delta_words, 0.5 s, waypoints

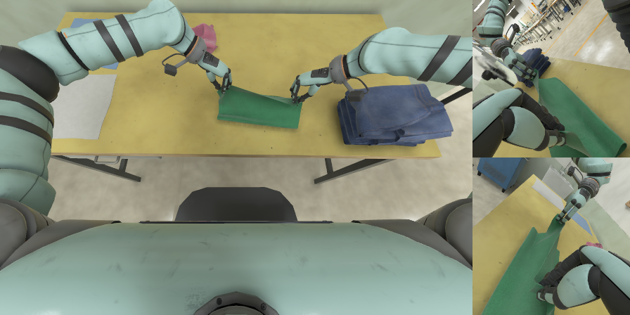R 191 412 331, -9 99 -5, -92 -7 38, 0, tips 13 33 105, 18 44 106, 3 43 106. L -44 411 370, 9 100 -2, -98 10 16, 0, tips 11 -31 106, 18 -42 105, 4 -42 107. Base. Head 0 63. Camera 1325, 0 95 32, 100 0 0

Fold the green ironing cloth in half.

R right 7 down 33 away 43 tipnear 4 cw 2 tipright 1t504534480i498476487m502487492 L right 8 down 33 away 44 cw 1 tipleft 1t506462478i497524486m501515491 B500500500 E500499
